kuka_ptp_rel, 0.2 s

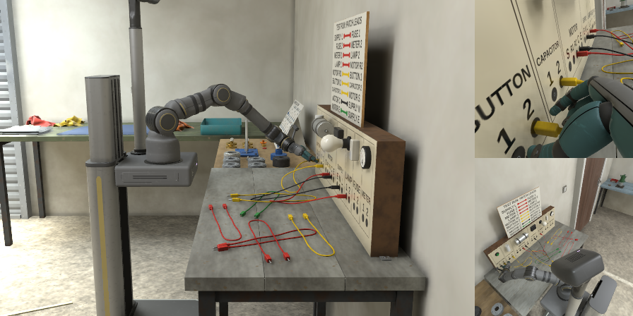R joints -33 64 -7 67 105 -56 12, 668 136 80, 84 0 -54, -1 -100 0, 28, tips 13 11 105, 13 68 105, 5 37 62. Torso joints 561. Base. Camera 367 -1823 499, -1 98 -21, 100 1 0

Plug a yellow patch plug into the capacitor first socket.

PTP_REL {A1 -1.34, A2 -4.31, A3 -0.49, A4 6.64, A5 -1.00, A6 0.23, A7 2.69}
GRIP(27.9)
